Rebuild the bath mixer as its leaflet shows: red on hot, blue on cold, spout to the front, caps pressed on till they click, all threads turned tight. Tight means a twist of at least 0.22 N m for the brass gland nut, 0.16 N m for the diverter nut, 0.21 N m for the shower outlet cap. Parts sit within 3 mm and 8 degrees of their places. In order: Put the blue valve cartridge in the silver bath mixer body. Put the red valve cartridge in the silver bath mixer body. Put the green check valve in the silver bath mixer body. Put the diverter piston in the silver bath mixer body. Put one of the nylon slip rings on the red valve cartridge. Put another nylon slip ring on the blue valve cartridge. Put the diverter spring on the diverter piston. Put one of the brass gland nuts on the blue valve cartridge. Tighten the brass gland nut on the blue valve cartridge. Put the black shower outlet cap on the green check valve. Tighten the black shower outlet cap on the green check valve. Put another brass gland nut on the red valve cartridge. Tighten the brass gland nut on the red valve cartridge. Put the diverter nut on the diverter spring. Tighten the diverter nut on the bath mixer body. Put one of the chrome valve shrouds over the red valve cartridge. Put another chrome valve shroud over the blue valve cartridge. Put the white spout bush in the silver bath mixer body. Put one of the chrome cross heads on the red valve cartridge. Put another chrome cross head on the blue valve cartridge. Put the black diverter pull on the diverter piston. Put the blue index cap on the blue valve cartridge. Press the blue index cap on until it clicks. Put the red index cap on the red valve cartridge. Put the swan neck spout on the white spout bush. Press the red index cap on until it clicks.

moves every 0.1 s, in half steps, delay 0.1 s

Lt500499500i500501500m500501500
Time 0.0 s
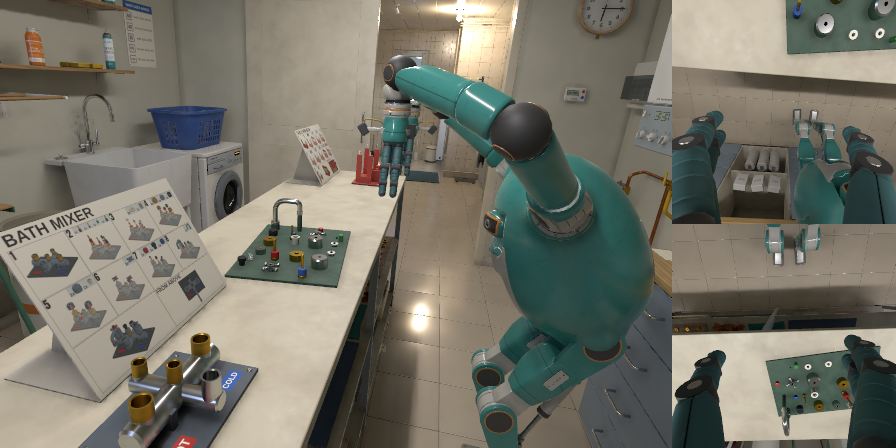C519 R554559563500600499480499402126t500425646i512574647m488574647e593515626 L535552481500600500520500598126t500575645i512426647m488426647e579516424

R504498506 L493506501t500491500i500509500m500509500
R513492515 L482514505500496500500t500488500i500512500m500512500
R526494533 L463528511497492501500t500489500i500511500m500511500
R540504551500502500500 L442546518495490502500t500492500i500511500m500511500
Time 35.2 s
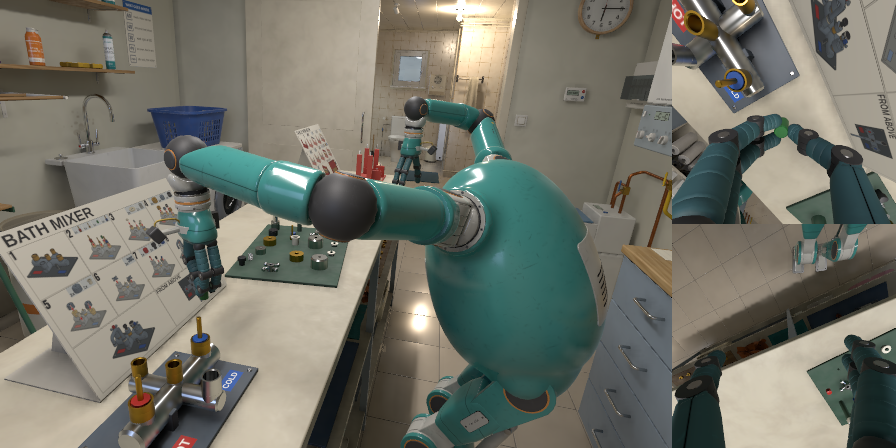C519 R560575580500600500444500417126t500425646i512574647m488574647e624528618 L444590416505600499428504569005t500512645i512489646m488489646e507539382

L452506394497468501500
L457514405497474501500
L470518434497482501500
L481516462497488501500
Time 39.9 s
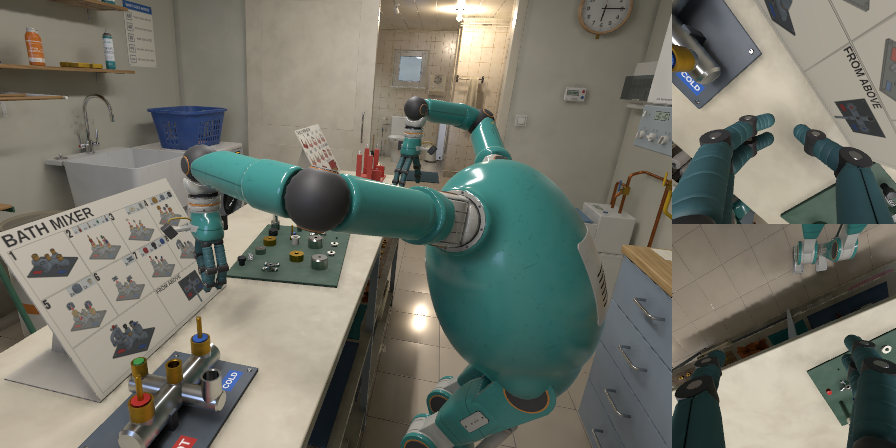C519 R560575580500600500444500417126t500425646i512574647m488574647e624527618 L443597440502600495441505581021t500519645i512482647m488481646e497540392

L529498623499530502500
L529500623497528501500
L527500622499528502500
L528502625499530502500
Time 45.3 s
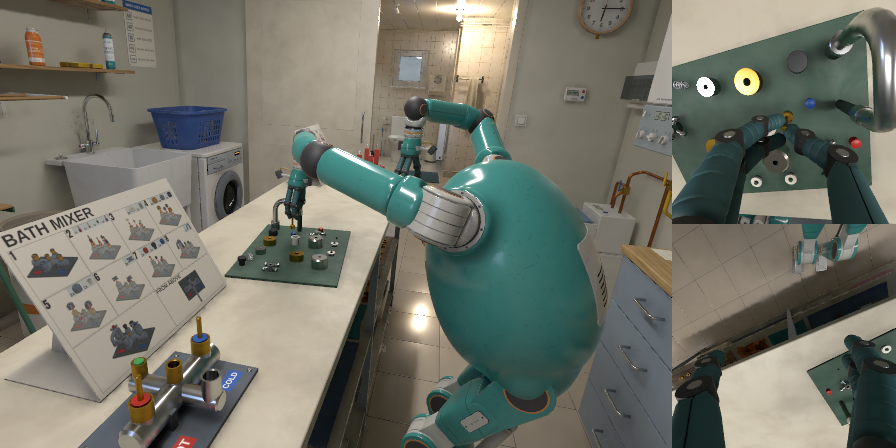C519 R560575580500600500444500417126t500425646i512574647m488574647e624528618 L471601564488599492536512593000t500508645i512493647m488495645e493544494

hold
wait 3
L500502500
hold
hold
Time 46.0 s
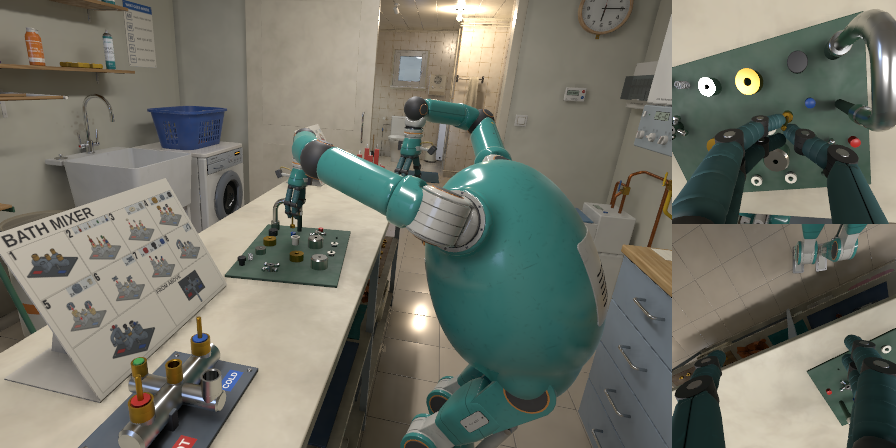C519 R560575580500600500444500417126t500425646i512574647m488574647e624528618 L471601563488599492536512593000t500508645i512493647m488495645e493544494

hold
L498494486500498500500
L496486467500494500500
L492478436500486500500e465468436
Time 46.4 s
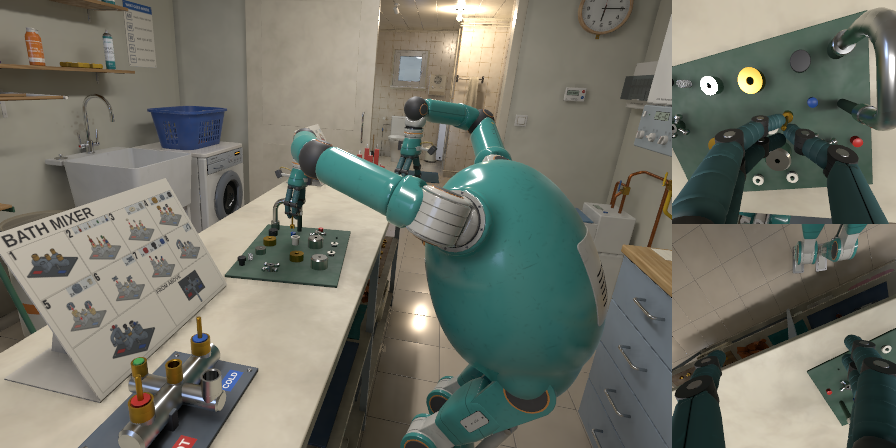C519 R560575580500600500444500417126t500425646i512574647m488574647e624528618 L471600561488599492535512593000t500508645i512493647m488495645e492544493

L489476410500480500500e456466409
L486474388498476499500e455470393
L484478378499474497500e459476384
L484476374498472499500i500507497
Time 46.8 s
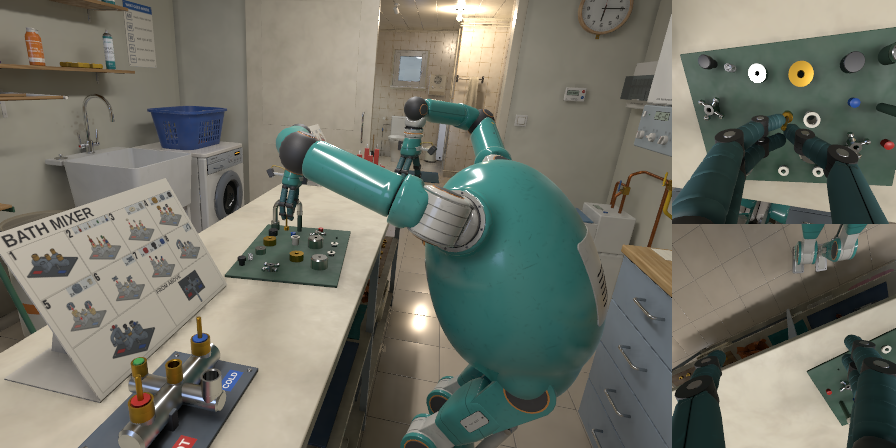C519 R560575580500600500444500417126t500425646i512574647m488574647e624528618 L469595541489599490520512597000t500508645i512493647m488495645e483537475

L485480372498470499500
L485482372498470499500
L484480374498470499500
L485480372498472499500
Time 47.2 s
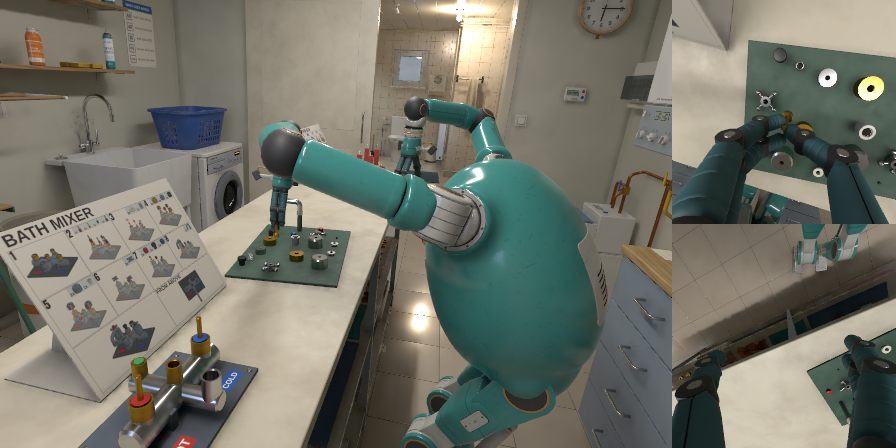C519 R560575580500600500444500417126t500425646i512574647m488574647e624527618 L465590514491599488499512599000t500508645i512493647m488495645e478533449

L484480374499472497500
L484480374499470497500e525494390
L485480372498470499500e535492392
L484480374497472501500
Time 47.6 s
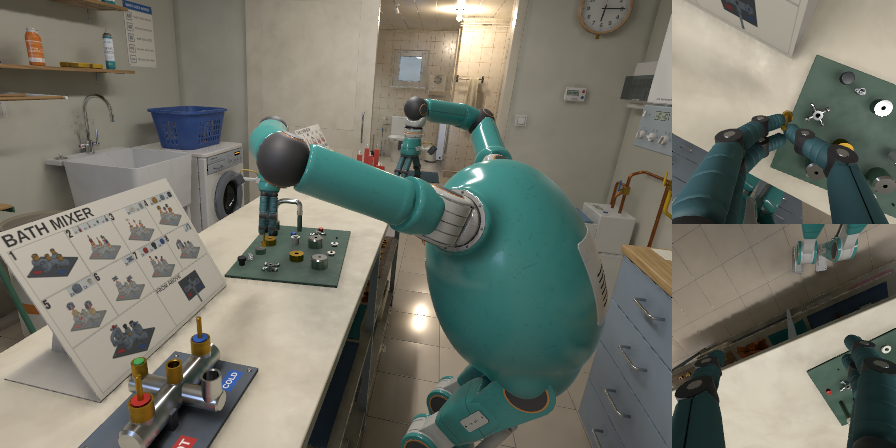C519 R560576580500600500444500417126t500425646i512574647m488574647e624527618 L462586486495599487477512597000t500508645i512493647m488495645e482532424

L484480374498472499500
L484482374498472499500
L484480374498472499500
L486480375497472501500
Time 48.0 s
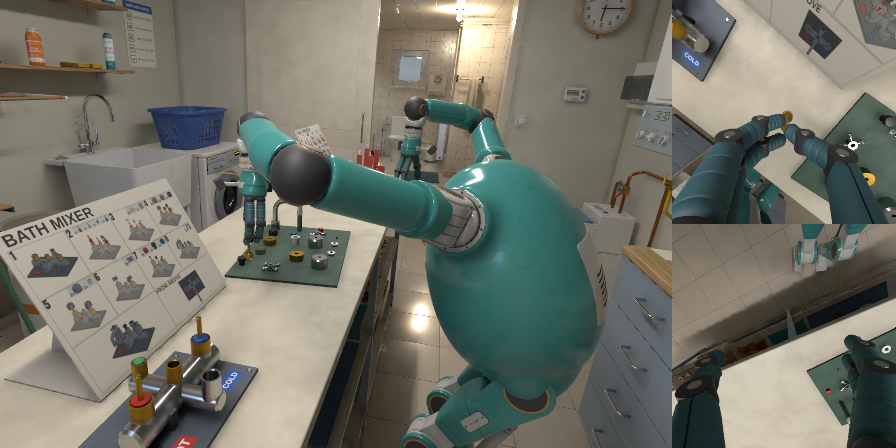C519 R560575580500600500444500417126t500425646i512574647m488574647e624528618 L458582459498599485458512590000t500508645i512493647m488495645e491534403

L485480372497470501500
L485480372500470500500
L484482374500472500500
L484486374497472501500
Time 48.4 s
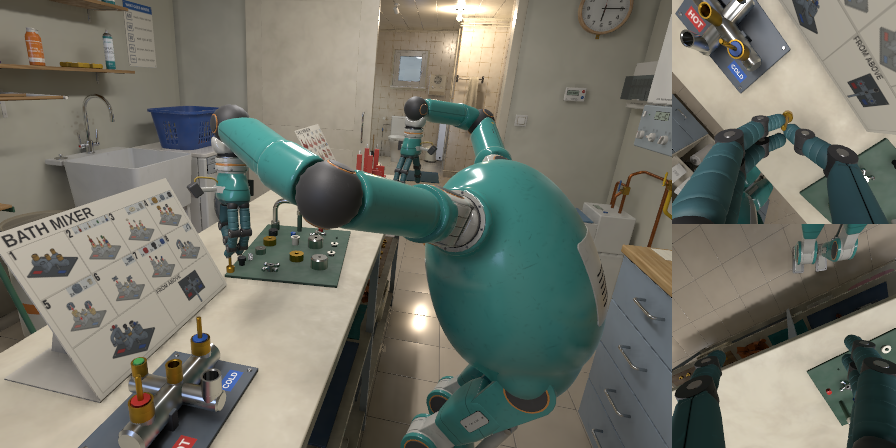C519 R560575580500600500444500417126t500425646i512574647m488574647e624528618 L455578431501599486439512578000t500508645i512493647m488495645e502537388

L484490374497472501500
L484502374497472501500e538518468
L485516377497472501500
L487528386498474499500
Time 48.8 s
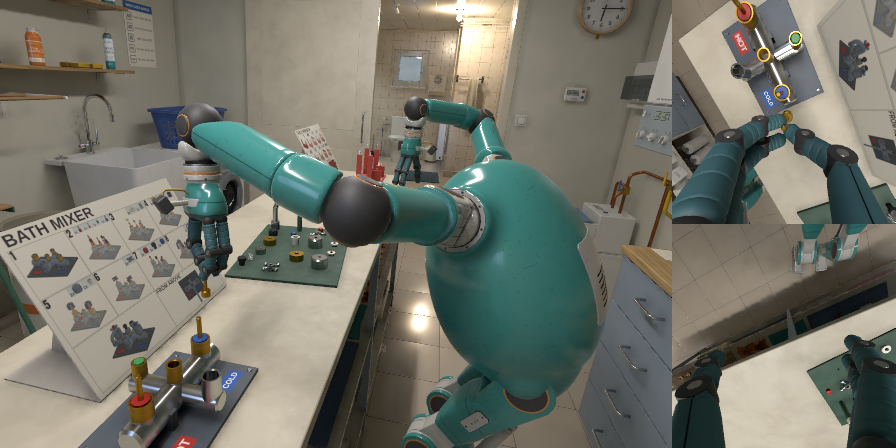C519 R560575580500600500444500417126t500425646i512574647m488574647e624528618 L451577404504599485424513564000t500508645i512493647m488495645e512540379

L489536401498478499500
L491532431499484502500
L493522459499490502500
L498510481
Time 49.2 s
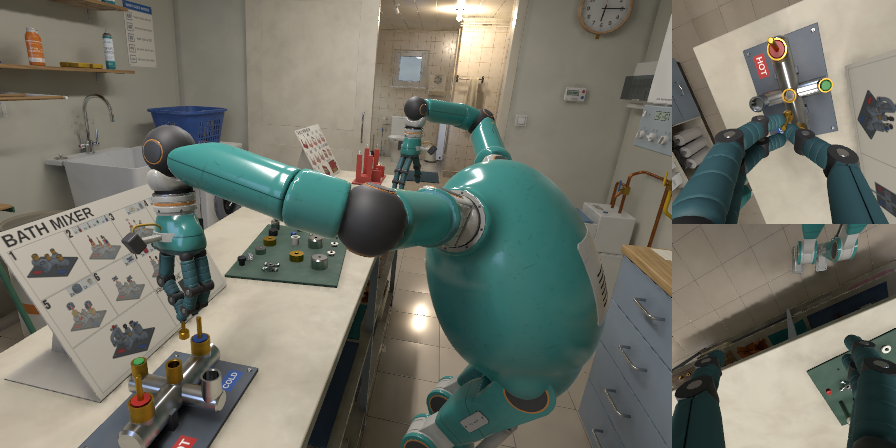C519 R560575579500600500444500417126t500425646i512574647m488574647e624528618 L449584386506599486415513551000t500508645i512493647m488495645e516541376

hold
L500500500
L499500502499500502500
hold
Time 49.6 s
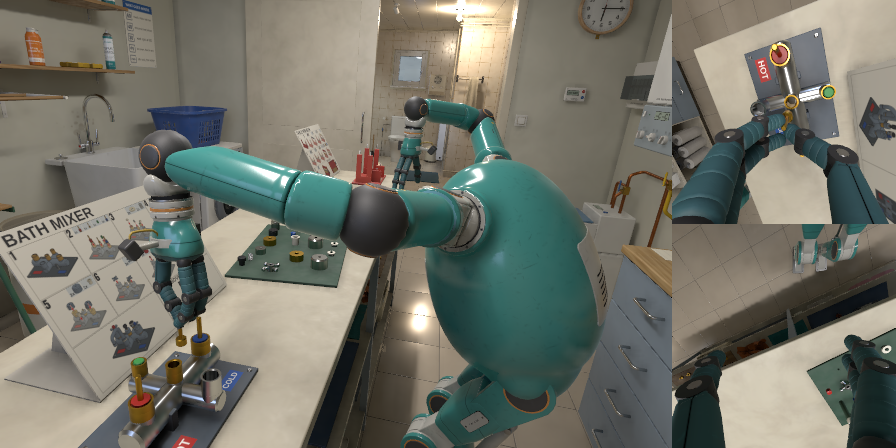C519 R560575580500600500444500417126t500425646i512574647m488574647e624528618 L449584384506599486415513551000t500508645i512493647m488495645e517541376

hold
L495504493
L491512487
L489524486t500497499
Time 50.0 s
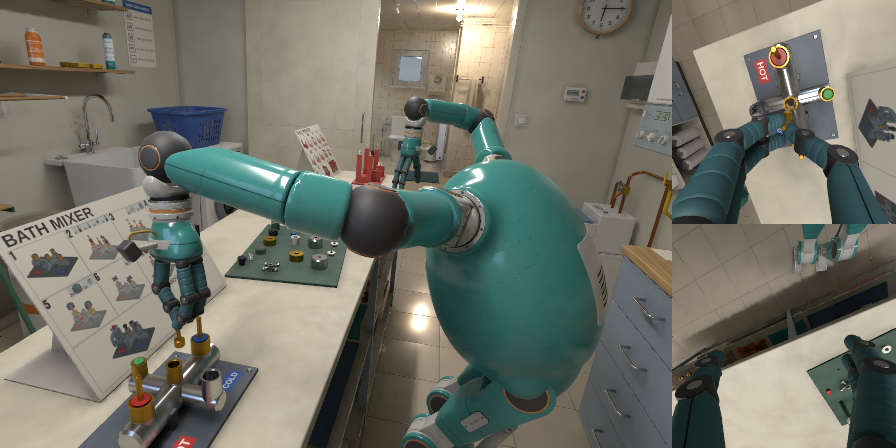C519 R560575580500600500444500417126t500425646i512574647m488574647e624528618 L448585383506599485415512551000t500508645i512493647m488495645e517541376

L490532488
L495530493
L499524497
L500526500
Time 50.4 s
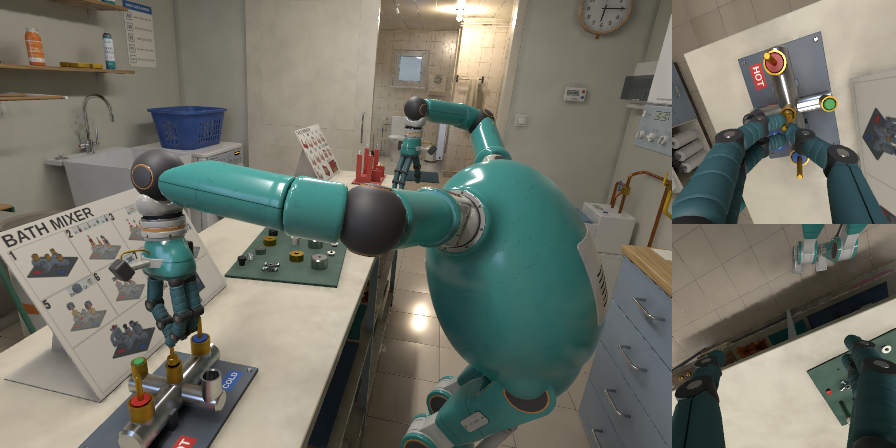C519 R560575580500600500444500417126t500425646i512574647m488574647e624528618 L446591381506599485415513551000t500509645i512494647m488495645e516541376

L500530500
L500528500
L500522500
hold
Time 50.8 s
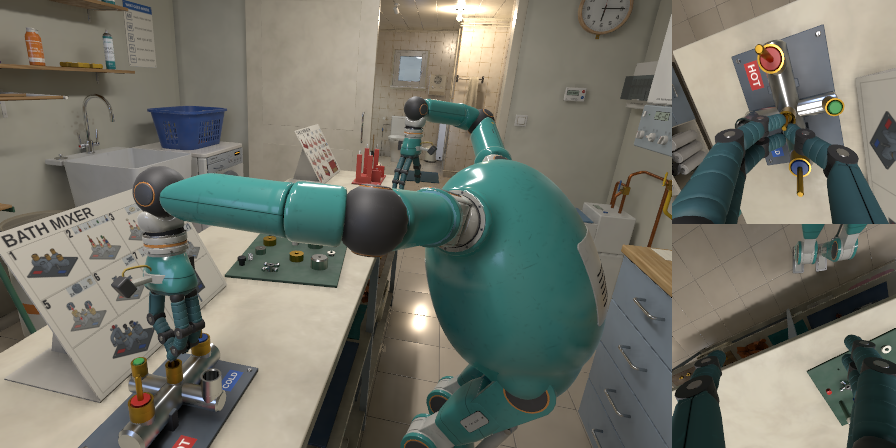C519 R560575580500600500444500417126t500425646i512574647m488574647e624528618 L446597381506599485415513551000t500509645i512494647m488495645e517541376

hold
L500500500
hold
Lt500497499i500505498
Lt500499500i500502499
Lt500501500i500499500m500499500
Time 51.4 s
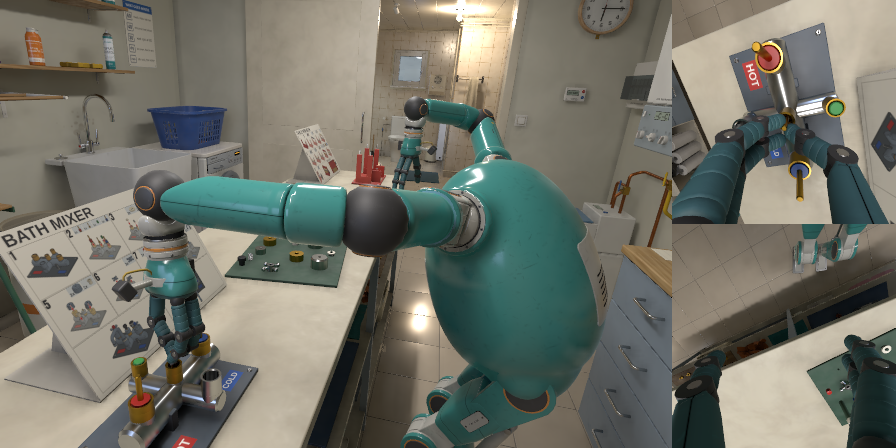C519 R560575580500600500444500417126t500425646i512574647m488574647e624528618 L446598381506599485415512551000t500509645i512494647m488495645e517541376

Lt500502500i500498500m500497500
L500500500500502500500t500503500i500497500m500496500
Lt500504500i500496500m500495501
L500498500t500512500i500487500m500487501
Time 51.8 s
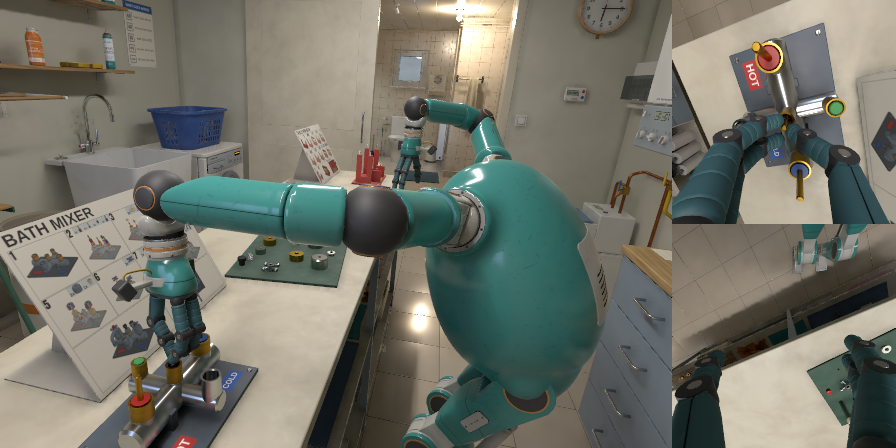C519 R560575580500600500444500417126t500425646i512574647m488574647e624528618 L446598381506599485415512551002t500511646i512491647m488493645e517541376

L500486500t500519500i500481500m500479502
L501472503500498500500t500518500i500480500m500479501
L506464521500500500500e498506499
L515466543500506500500
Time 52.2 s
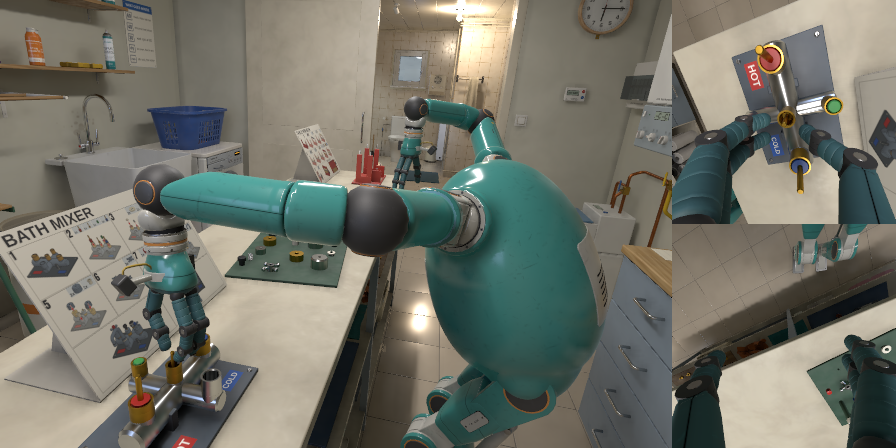C519 R560575580500600500444500417126t500425646i512574647m488574647e624528618 L446595381506599485415512551036t500528646i512474647m488475647e517541376

L525480572501514498500
L531496596502518496500t500501500
L536506613502522496500
L539510620502524496500
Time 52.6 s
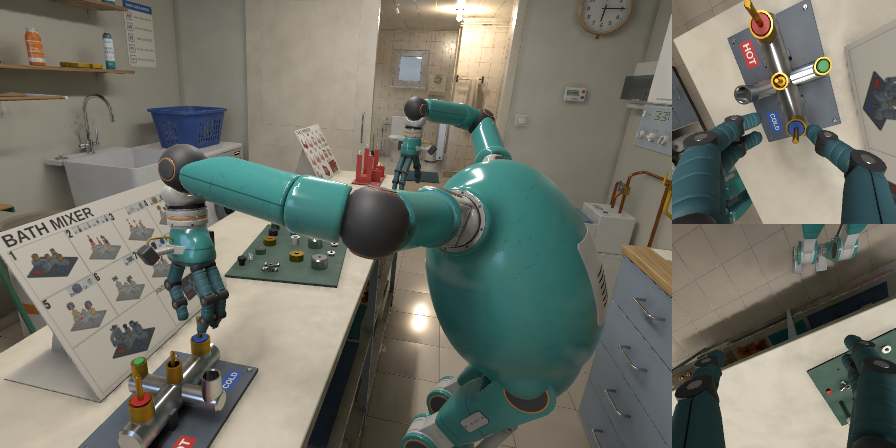C519 R560575580500600500444500417126t500425646i512574647m488574647e624527618 L451590396505599485420513558048t500533646i512467647m488468647e517542376

L539512620504526497500
L538514621504524497500
L540514622504524497500
L540514622504524497500
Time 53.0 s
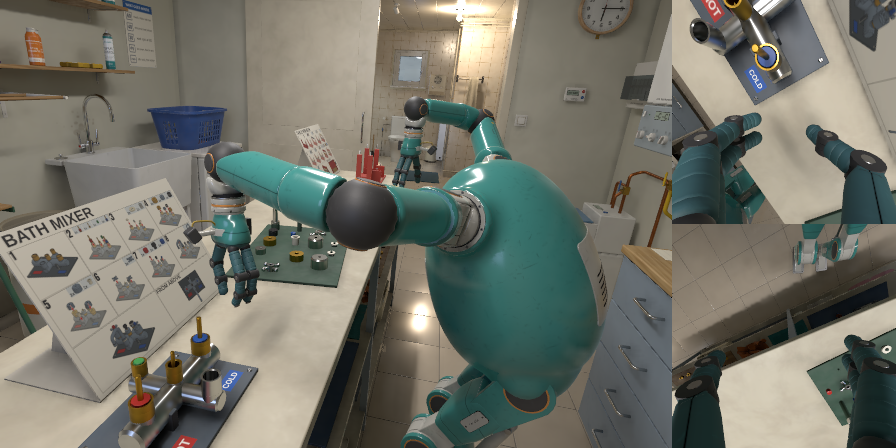C519 R560575580500600500444500417126t500425646i512574647m488574647e624527618 L460593421504599485432513572049t500533646i512467647m488468647e512540379

L538514621504524497500
L538514621505526498500
L541514620505526498500e444482564
L540512622504524497500e441478576
